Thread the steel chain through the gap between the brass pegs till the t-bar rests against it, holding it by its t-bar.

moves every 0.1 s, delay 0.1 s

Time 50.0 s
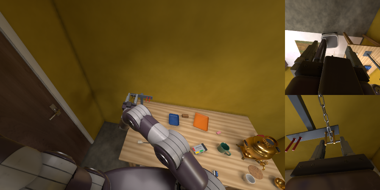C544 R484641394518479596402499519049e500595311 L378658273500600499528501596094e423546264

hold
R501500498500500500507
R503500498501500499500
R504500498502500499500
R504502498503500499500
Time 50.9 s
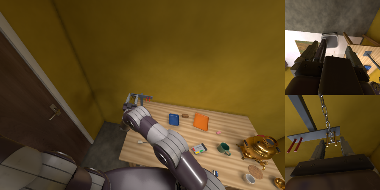C544 R485642394518474595402501519050e500599312 L378658273500600499528501596094e423546263

R502505498
R502504499
R502503499
R501503498
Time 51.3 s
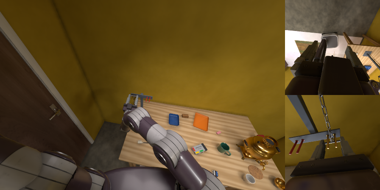C544 R485644394518473594402501519050e499602312 L378658273500600499528501596094e423546263

R501504498
R502504499
R502503499
R502503498
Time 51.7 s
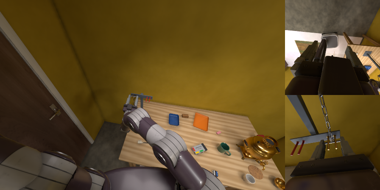C544 R485646394518472594402501519050e499603313 L378658273500600499528500596094e423546264

R502505498
R502500498
R502499499499500500507
R501499499
